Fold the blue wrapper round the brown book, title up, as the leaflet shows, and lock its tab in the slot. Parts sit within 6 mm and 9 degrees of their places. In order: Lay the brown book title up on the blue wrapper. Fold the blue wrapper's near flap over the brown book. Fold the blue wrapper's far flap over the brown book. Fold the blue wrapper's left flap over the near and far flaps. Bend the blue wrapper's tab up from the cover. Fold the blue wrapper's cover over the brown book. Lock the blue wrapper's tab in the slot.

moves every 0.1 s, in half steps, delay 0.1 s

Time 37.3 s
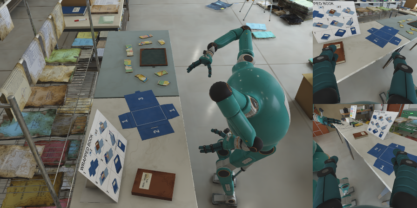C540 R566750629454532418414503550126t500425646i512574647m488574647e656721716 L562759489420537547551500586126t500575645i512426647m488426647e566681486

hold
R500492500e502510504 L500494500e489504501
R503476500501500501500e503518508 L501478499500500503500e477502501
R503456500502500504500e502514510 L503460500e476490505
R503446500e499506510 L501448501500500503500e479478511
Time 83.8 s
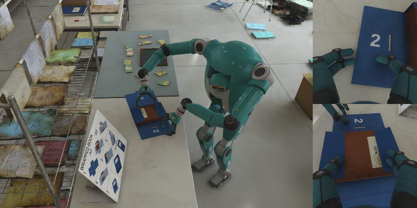C540 R480807608513566426403494478105t500438645i512560647m488561646e513756713 L508816560441576475461499592045t500532629i512469630m488471630e600767528

Rm500493502 L494500516m500498501e483480501
Rt500509502 L495492509e488480495
L494482503506494503500m500503500e497490494
L493468502512488508500m500505499e501494496
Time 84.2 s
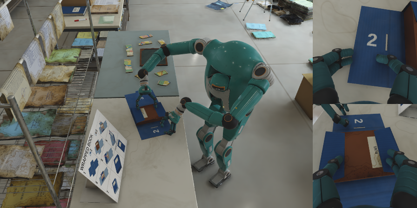C540 R480807608513566426403494478105t500438645i512560647m488560647e513756713 L507815563441577475460499592049t500533629i512469630m488465632e597764528

L493456505513488509500e501494493
L492446512512492508500m500507498
L496438523512496508500
Rm500494501 L496436534510498507500m500508498
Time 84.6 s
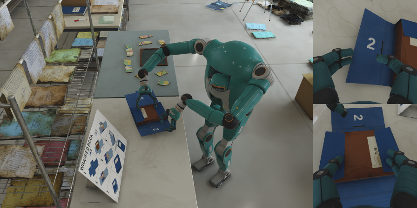C540 R480807608513566426403494478105t500438645i512560647m488560647e513756713 L506805564438575477454489588048t500532630i512469630m488465632e597761526

L497440545509502505500m500508498
L496444555506508505500m500508497
Rt500509502 L495452565505514507500m500508497
L494460573505520507500
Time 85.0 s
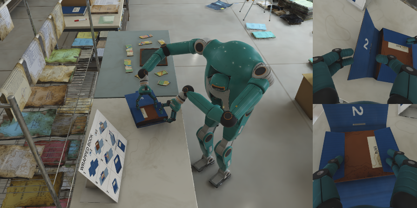C540 R480807608513566426403494478105t500438645i512560647m488560647e513756713 L506792573434573483458483589046t500532629i512469630m488470630e593758528

L491472576503526506500m500504499
Rm500495501 L491482573502528507500
L494492548502520504500m500501500
Lm500500501
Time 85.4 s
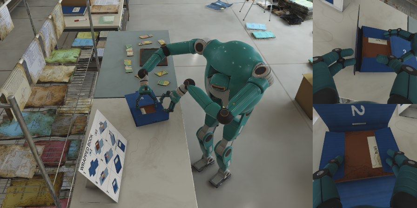C540 R480807608513566426403494478105t500438645i512560647m488560647e513756713 L505786589429570497476480595045t500533629i512469630m488473629e590757531

Lm500499501
Rt500508503 Lm500498501
hold
Rt500508502 Lm500498500
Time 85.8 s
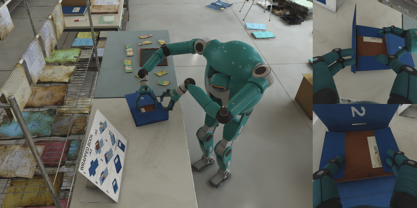C540 R480807608513566426403495478105t500438646i512560647m488560647e513756713 L505786590428570498477479595045t500533629i512469630m488471630e590757531

Rm500496501 L497504497
Lm500499501
Rt500507501 Lm500499501
hold
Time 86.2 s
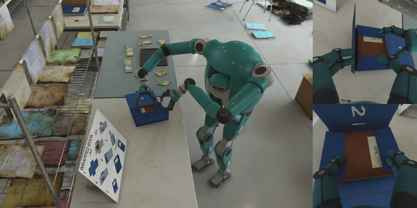C540 R480807608513566426403495478105t500439646i512560647m488560647e513756713 L505786590428570498477479595046t500533629i512469630m488469631e590757531

hold
L495506514500508503500
Rt500506501 L496508529500516503500
L496510537500520503500
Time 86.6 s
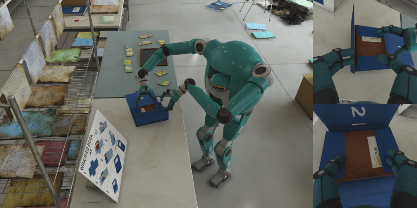C540 R480807608513566426403495478105t500438646i512560647m488560647e513756713 L505787593428569502483479596047t500533629i512469630m488469631e590757531

Rm500496501 L496510537502522504500
Rt500506501 L498522544503528506500
L501536547503534506500
Rm500497500 L506544538502536507500
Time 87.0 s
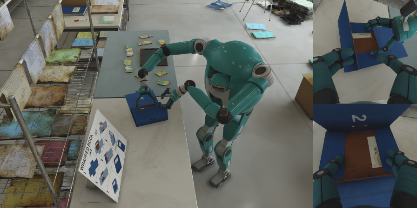C540 R480807608513566426403494478105t500438646i512560647m488560647e513756713 L505791603427566518504478597047t500533629i512469630m488468631e591759531

R500526503t500504501i500502499m500498500 L510544522502536507500m500501499
R498512509502504504500i500502499m500499500 L512544508502536507500
R494494519503510506500i500501500 L510542498500536508500
R488480535504520504500t500503501m500499501 L511536491499536510500
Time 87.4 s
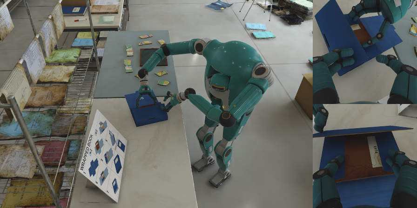C540 R480806610510567426402494481104t500440646i512562646m488560647e514754715 L507800606431562537530479593046t500533629i512469630m488470630e595760526

R484474545503530503500t500505500i500494500m500495500 L512530487499538510500
R486486549503536500500t500510499i500487500m500488500 L513528485499538510500m500499501
R485498546501536499500i500488500 L512524484499536510500
R484504545501536499500t500506499i500487499m500489499 L508522488499522504500m500498502
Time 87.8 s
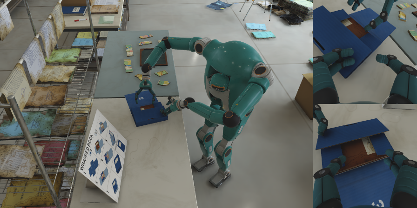C540 R476803620492569428400494505085t500449646i512552646m488550647e517743725 L510805604439557554557484581046t500533629i512469630m488471629e596751520

R484506545503536500500t500504500i500487494m500488493 L501520493m500497502
R485506546504534498500t500504500i500487490m500488489 L501516501
R485506546503534497500t500506497i500487486m500488486 Lm500496502
R485506543503536497500t500508493i500496493m500496493e515474519
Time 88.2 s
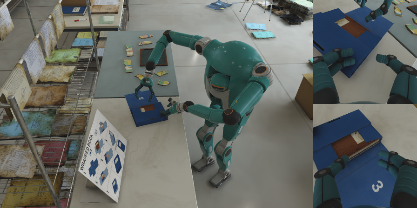C540 R472803630475570434405495531063t500454645i512535637m488535636e520733729 L510806603440557556560485579046t500533629i512469630m488471630e595748520

R484506542503536497500t500508490i500497494m500496494 Lm500495502
R484506542503536497500t500510487i500499497
R484508545503536497500t500514494i500494498m500494498 Lm500495503
R481506545504538498500t500498501i500499499m500500499 Lm500494503
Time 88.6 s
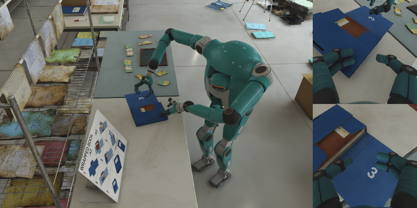C540 R468804640460572444416496555046t500468632i512531631m488530631e525735734 L510806603440557556560485579046t500533629i512469630m488471630e595748520

R481506542504536498500t500498499m500501500
R481504542503536497500t500499497m500501500
R481506545503536497500t500506498i500495498m500495498e520526510 Lm500494503
R481510545504536498500t500499501i500501500m500501500e517530505
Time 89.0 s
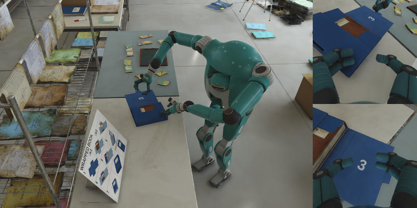C540 R464805650448574458434496575044t500468631i512530630m488530630e530742737 L511806603440557556560485579046t500533629i512469630m488470630e595748520

R482516543504536498500t500500498e517538502 Lm500493503
R482524543504536498500i500503501m500503501e515542498
R482536543504536498500e514546494 Lm500493503
R485532535503528500500
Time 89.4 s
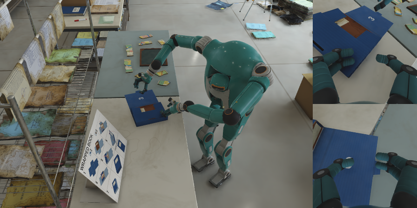C540 R460810660440576476456494590046t500468629i512531630m488531630e533750736 L511806603440557556560485579046t500533629i512469630m488470630e595749520

R489528525503520500500 Lm500493503
R494518513 Lm500492503
hold
R500502500500500500500
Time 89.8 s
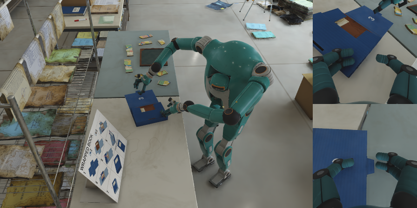C540 R459814664438576482464493593046t500468629i512531630m488531630e535754736 L511806603440557556559485579046t500533629i512469630m488470630e595749520

hold
hold
hold
Lm500492504
hold
Lm500491504
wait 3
R497502500
hold
hold
Lm500491503
hold
hold
R502512504500504500500
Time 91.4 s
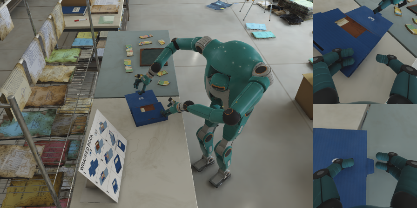C540 R459814664438576482464493593046t500468629i512531630m488531630e535754736 L511806603440557556559485579046t500533629i512469630m488469631e596749520

R505522510501508499500
R505522507 Lm500490503
R500518500
R498510496
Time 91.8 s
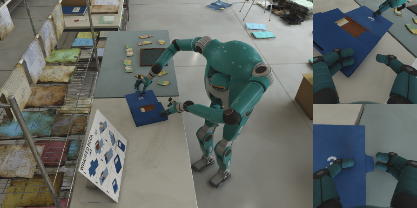C540 R460818665438577485468493594046t500468629i512531630m488531630e536758735 L511806603440557556559485579047t500533629i512469630m488469631e596749520

R501504493
R504504487
R506504481m500499501
R506502484503496500500
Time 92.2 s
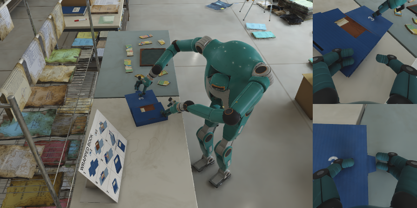C540 R460818663438577485468492594047t500468629i512531630m488533630e536759734 L511806603440557556559485579047t500533629i512469630m488469631e596749520

R504500490506490500500e490488499 Lm500491503
R504500493509486502500m500495500e489480503
R504500493510484504500
R505498494513484504500m500493499
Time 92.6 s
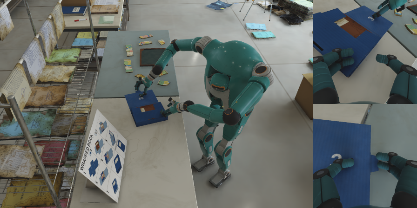C540 R461818662438577485460486591047t500469629i512531630m488535632e534756734 L511806603440557556559485579047t500533629i512469630m488469630e596749520

R505496494511484502500t500499501m500492498
R504494493
R501490490497502500500m500491497
R498486487487514496500m500490497
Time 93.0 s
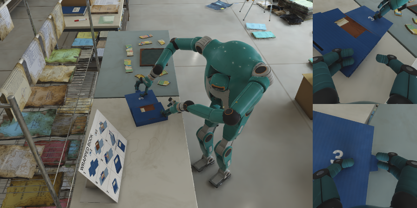C540 R462816661438577485456481588048t500468630i512531630m488535632e533754734 L511806603440557556559485579047t500533629i512469630m488469630e596749520

R496482486481522494500m500490496
R496482496486516495500m500490496
R495486512m500490497 Lm500491504
R491500525500498500500m500499500
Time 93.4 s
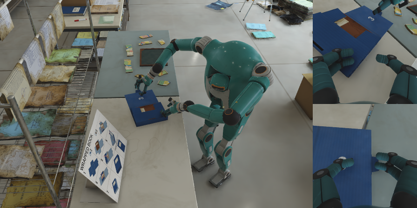C540 R461812661438577484465491593043t500468630i512531630m488526628e534755735 L511806603440557556559485579047t500533629i512469630m488469630e596749520

R492518527504496501500m500504502
R494526519504494501500m500506502e506496505
R497524506504494501500e501500501
R501514493501498501500e498508496
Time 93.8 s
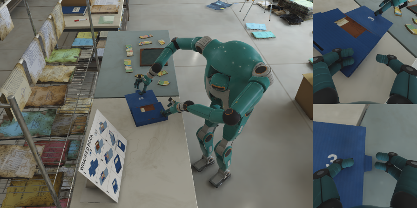C540 R460816666438577484461487591046t500468630i512531630m488530630e535754736 L511806603440557556559485579047t500533629i512469630m488469631e596749520

R503506484
R503502481
R505500480
R506500481501498499500 Lm500491503
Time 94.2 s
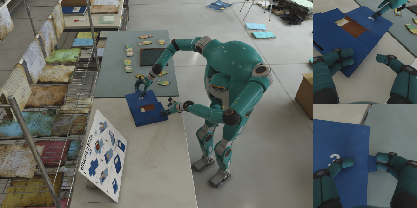C540 R461817662438577485462487591048t500468630i512531630m488533631e534756734 L511806603440557556559485579047t500533629i512469630m488469631e596749520

R506498478
R504498477496504499500m500494499
R503498476491510498500m500491499
R503502479487514496500m500488498
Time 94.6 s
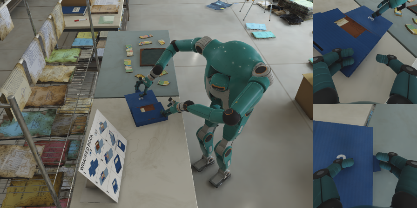C540 R462815659438577485464489593051t500468630i512531630m488541631e533759732 L511806603440557556559485579047t500533629i512469630m488469631e596749520

R502504480484516497500m500485498
R502512483486514495500m500484498
R499516489488512495500m500487498 Lm500492503
R498506493491508498500
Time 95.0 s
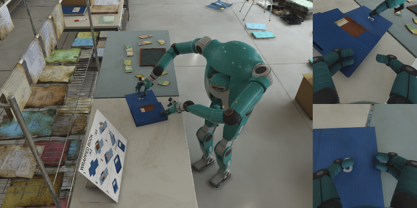C540 R462817656438577485474498596044t500468630i512531630m488527629e534764730 L511806603440557556559485579047t500533629i512469630m488469631e596749520

R499498499m500496500
R496480502496504499500m500499501e496486504
R488462505493508499500m500502501e490476508
R455466505491510498500m500506501
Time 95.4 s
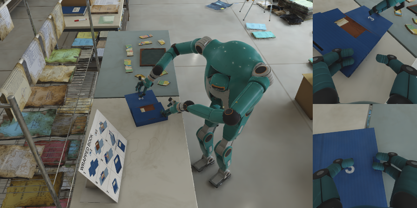C540 R461812656438577484478502597043t500467630i512531630m488524630e534762730 L511806603440557556559485579047t500533629i512469630m488469631e596749520

R422486505491512498500m500507501
R425506505
R451520507499504499500
R476516505
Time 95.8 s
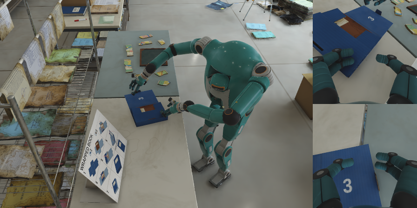C540 R448812657438577484483506598046t500467630i512531630m488530630e529763726 L511806603440557556559485579047t500533629i512469630m488469631e596749520

hold
hold
hold
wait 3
R500514494499498501500
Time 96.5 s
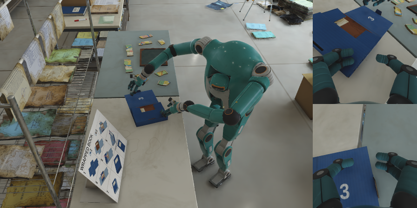C540 R447813658438577485484506598046t500467630i512531630m488530630e528763725 L511806603440557556559485579047t500533629i512469630m488469631e596749520

R502526489
R502526491500498500500
R500516494
R501510496
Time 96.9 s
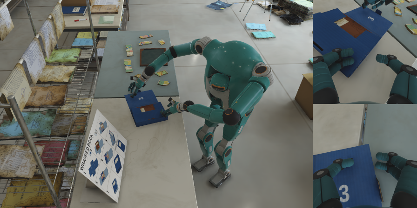C540 R447817656438577484482507598046t500467630i512531630m488530630e529766724 L511806603440557556559485579047t500533629i512469630m488469631e596749520

R503506494
R504504487
R505502483m500500501 Lm500492503
R504492487e494496497
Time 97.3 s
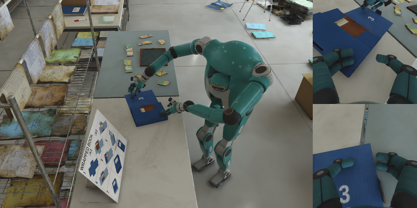C540 R448817654438577484482506598047t500467630i512531630m488531630e529767723 L511806603440557556559485579047t500533629i512469630m488469631e595749520

R501480493e493486505
R500462494e490480508
R501448493m500496499e489478506
R503430484496504499500m500495499e483474501
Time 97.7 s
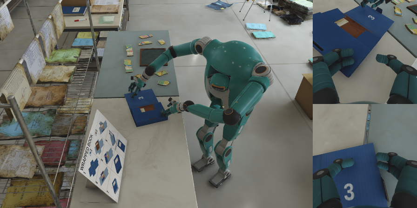C540 R448811653438577484482507598048t500468630i512531630m488534632e527763724 L511806603440557556559485579047t500533629i512469630m488469631e596749520

R506418476494506497500e476474494
R509416463493508499500m500493498e469480483
R513422453491510498500e466488472
R517426442491504498500m500491497
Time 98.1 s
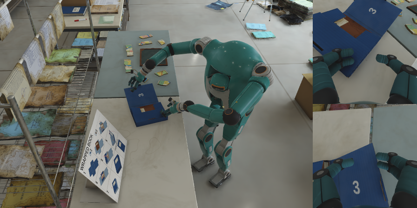C540 R450794648437576483487511599048t500468630i512531630m488536632e521759721 L511806603440557556559485579047t500533629i512469630m488469631e595749520

R521440435493498496500 Lm500493504
R522454431494494497500m500491497
R523464429497494497500
R523476432497494497500m500495499e469500453
